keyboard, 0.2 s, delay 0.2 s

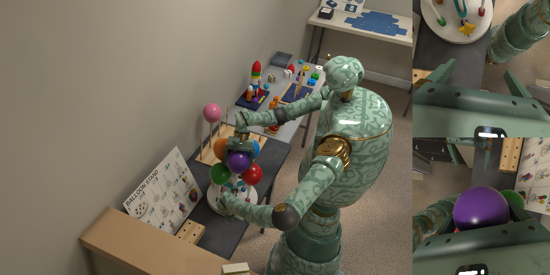R 182 1200 1321, -6 93 -36, -99 -2 13, 96. L 178 1355 1159, 24 87 43, 87 0 -49, 110. Base. Camera 1497, 2 62 78, 100 -4 0

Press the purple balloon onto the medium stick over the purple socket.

R> f8 x12
